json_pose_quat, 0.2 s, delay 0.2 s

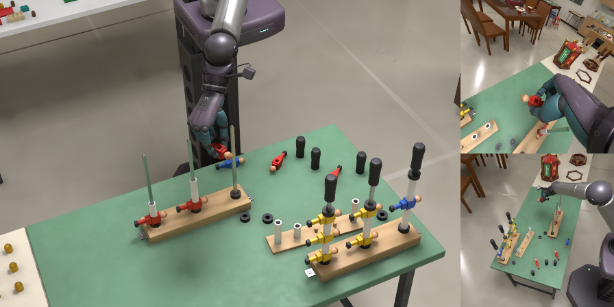R 621 -261 332, 27 15 -95, 43 -90 -1, 7, tips 15 32 124, 15 63 125, 7 45 63, -10 42 56, -22 42 51. Base. Camera 1781 -709 1464, -68 28 -68, 41 91 -4
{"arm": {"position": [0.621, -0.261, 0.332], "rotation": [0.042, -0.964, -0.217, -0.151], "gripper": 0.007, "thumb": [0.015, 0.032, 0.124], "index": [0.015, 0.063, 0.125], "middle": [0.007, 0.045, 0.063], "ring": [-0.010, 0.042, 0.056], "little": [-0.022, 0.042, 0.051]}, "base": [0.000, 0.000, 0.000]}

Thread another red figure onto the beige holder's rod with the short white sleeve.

{"arm": {"position": [0.584, -0.338, 0.336], "rotation": [0.069, -0.891, -0.427, -0.140], "gripper": 0.000, "thumb": [0.017, 0.049, 0.118], "index": [0.017, 0.047, 0.120], "ring": [-0.010, 0.042, 0.057], "little": [-0.021, 0.042, 0.051]}}
